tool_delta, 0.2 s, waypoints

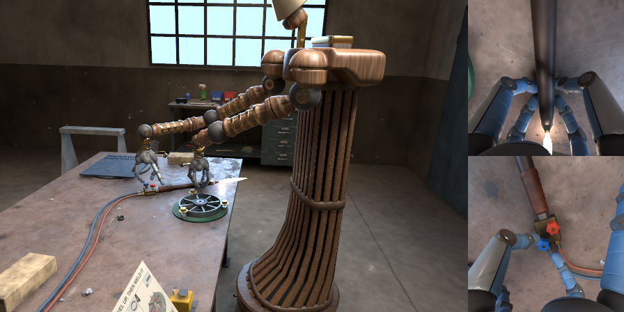R -488 725 1766, -1 100 0, -66 -1 -76, 39, tips 0 -29 179, 146 0 158, 0 29 178, -143 0 160. L -193 801 1875, 2 100 1, -91 2 41, 35, tips 0 30 177, 24 -6 176, 5 -25 176, -27 5 175. Base. Camera 1571, 1 31 95, 100 -3 0

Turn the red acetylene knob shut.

R505498500500500476501t500500500i500500500m500500500r497500497 L500500498500500499485t503476486i471524480m477529480r523477486 B500500500
